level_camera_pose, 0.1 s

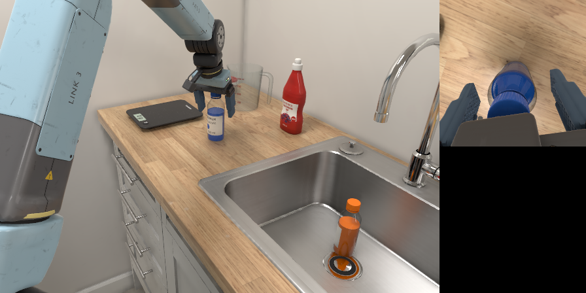R -7 393 970, 12 96 26, 90 0 -44, 84. Camera 659, 0 47 88, 100 -1 0
R498598492512596526590500456084

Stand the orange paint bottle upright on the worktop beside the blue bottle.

R497590490513596526590500456084
